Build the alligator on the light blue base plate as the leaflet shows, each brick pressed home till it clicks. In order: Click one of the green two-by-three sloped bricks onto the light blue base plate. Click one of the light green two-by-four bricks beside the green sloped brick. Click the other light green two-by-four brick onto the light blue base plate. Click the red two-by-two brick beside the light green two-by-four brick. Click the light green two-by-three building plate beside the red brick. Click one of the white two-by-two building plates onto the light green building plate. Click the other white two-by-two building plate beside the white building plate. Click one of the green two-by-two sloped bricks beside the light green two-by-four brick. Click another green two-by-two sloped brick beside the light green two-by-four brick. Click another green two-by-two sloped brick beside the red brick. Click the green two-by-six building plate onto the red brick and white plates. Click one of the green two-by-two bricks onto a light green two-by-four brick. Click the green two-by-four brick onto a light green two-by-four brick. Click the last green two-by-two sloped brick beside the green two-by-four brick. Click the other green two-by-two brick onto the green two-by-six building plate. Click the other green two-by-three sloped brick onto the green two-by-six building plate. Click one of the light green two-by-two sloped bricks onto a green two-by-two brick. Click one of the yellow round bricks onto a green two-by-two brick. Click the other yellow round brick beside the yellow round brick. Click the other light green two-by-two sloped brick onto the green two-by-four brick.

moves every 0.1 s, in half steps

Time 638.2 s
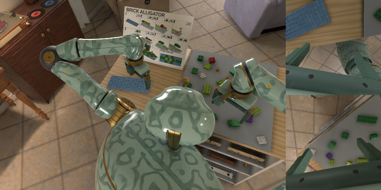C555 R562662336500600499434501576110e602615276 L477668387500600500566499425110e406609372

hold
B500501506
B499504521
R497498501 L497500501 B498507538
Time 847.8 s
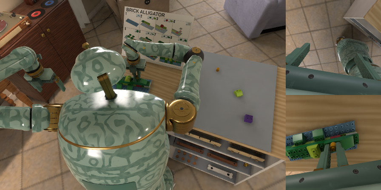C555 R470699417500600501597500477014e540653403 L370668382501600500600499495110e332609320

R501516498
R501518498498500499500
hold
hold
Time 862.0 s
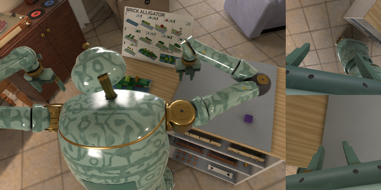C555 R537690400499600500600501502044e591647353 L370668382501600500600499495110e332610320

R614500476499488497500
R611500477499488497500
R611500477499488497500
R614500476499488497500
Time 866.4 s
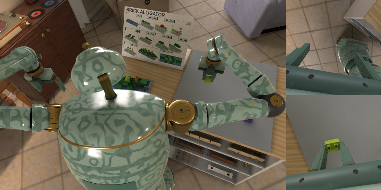C555 R558688397501600500593499463030e595650335 L370668382500600500600500495110e332609320

R390500522501538503500e487482586
R390500522501538503500
R391500524501540503500
R391500524499540502500
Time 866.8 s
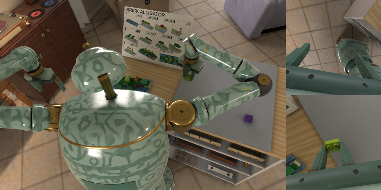C555 R535688402501600500578499438030e590646355 L370668382500600500600500495110e332610320

R390500522499538502500
R388500522501538503500
R390500522501538503500
R390500522501540503500
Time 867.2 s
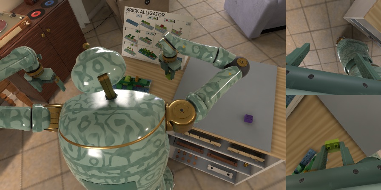C555 R511688407502600499557499418030e578646377 L370668382500600500600500495110e332610320

R392500523502540501500
R390500522502538501500
R389500523501538503500
R390500522499538502500
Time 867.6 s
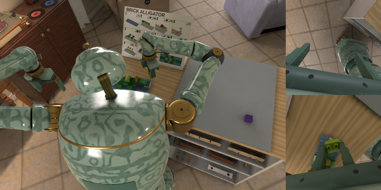C555 R488688412502600499531499405030e559648395 L370668382500600500600500495110e332610320

R389498523499540502500
R389498523502540501500
R392500523502538501500
R393504521502538501500
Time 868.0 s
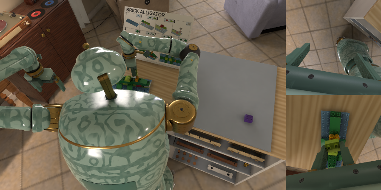C555 R465688417502600498503498400030e536648405 L370668382500600500600500495110e332610320

R395508522501538503500
R402516520501534503500
R424530516502528501500
R449540511502522501500
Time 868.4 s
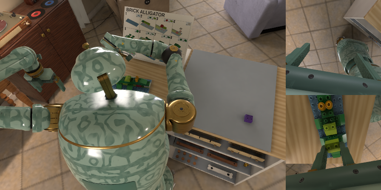C555 R446693421502600498479499402030e516651407 L370668382500600500600500495110e332610320

R474540506
R492534502
R498518499
hold
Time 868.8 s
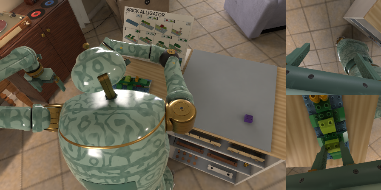C555 R444699421501600499477499403030e513656407 L370668382501600500600499495110e332610320

R500500500
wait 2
R500504500
R502508501500502500500
R502508501
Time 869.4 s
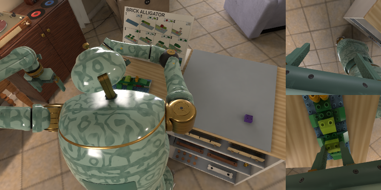C555 R444700422501600498476499403030e513657407 L370668382501600500600499495110e332610320

R501506498
hold
R498500499
R499502502
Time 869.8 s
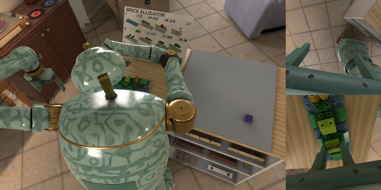C555 R444701422501600498476499403030e513657407 L370668382500600500600500495110e332610320

hold
R502504501
R501506498
R501514498
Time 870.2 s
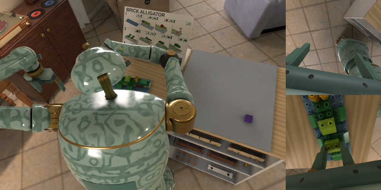C555 R444701422501600499476499403030e513658407 L370668382500600500600500495110e332610320

R501520498
R500518500
hold
hold
R501510498
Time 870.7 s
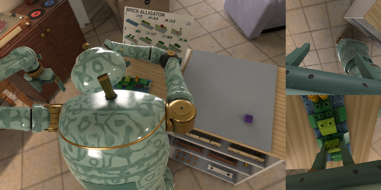C555 R444702422501600499476500403030e513658407 L370668382500600500600500495110e332610320

R501504498499500502510
hold
hold
R500498500500500500500
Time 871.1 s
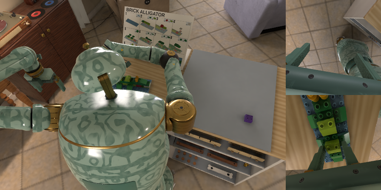C555 R444703422501600499476499403040e513659407 L370668382501600500600499495110e332610320

hold
hold
hold
R501476498
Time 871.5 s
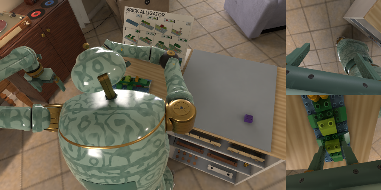C555 R444702422501600499476499403040e513658407 L370668382500600500600500495110e332610320

R501452498
R503428495
R510416490500500500540
R529416479
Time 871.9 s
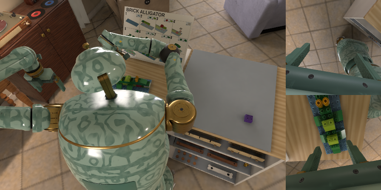C555 R446686421501600499476499403076e513649407 L370668382501600500600499495110e332610320

R548426465
R562452455
R568478450e562500494
R565494455e558512494
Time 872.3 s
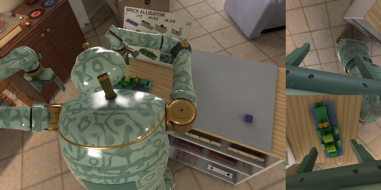C555 R459677411501600500476500403080e525643406 L370668382501600500600499495110e332610320

R555500463e551512494
R542502471e538508494
R529502479e525506495
R515500489
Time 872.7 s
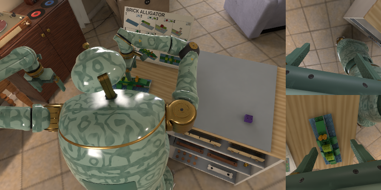C555 R467677406501600499476499403080e534645405 L370668382501600500600499495110e332610320

hold
R501500498
hold
hold
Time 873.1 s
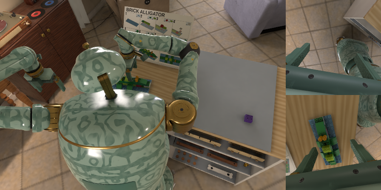C555 R467677405501600499476499403080e535646405 L370668382501600500600499495110e332610320

hold
hold
hold
hold
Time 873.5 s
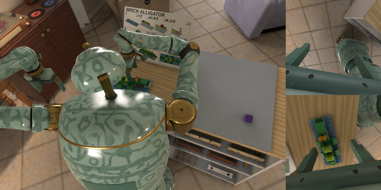C555 R467677405501600499476499403080e535646405 L370668382501600500600499495110e332610320

done
